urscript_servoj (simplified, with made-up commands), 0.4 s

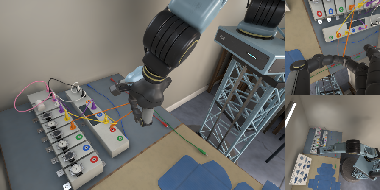R joints -45 44 -17 102 -12 39 120, 665 281 242, 14 -30 -94, 18 -93 32, 0, tips 0 -10 157, 30 95 176, 0 9 162, -30 96 176. Torso joints 695. Base. Camera 756 662 612, -22 -76 -61, -97 21 9
servoj([-0.7895, 0.7623, -0.2931, 1.7809, -0.2121, 0.6755, 2.1022])
rq_move(255)
set_thumb([0.000, -0.010, 0.157])
set_index([0.030, 0.095, 0.176])
set_middle([0.000, 0.009, 0.162])
set_ring([-0.030, 0.096, 0.176])
set_torso([0.695])
set_base([0.000, 0.000, 0.0000])

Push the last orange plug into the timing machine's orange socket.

servoj([-0.6711, 0.7220, -0.2624, 1.8533, -0.1083, 0.7306, 2.0528])
set_thumb([0.000, -0.007, 0.155])
set_index([0.030, 0.094, 0.176])
set_middle([0.000, -0.003, 0.155])
set_ring([-0.030, 0.094, 0.177])
set_base([0.000, 0.000, 0.0005])
